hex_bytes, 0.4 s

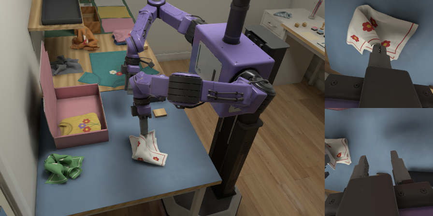R -100 758 1015, -9 94 -34, -33 29 90, 46. L -17 814 808, 11 93 -34, -27 36 89, 2. Base. Camera 896, 5 64 76, 100 -7 0

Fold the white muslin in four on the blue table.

8008008008008008008237FB9A88E488B7F1800FFF800800800
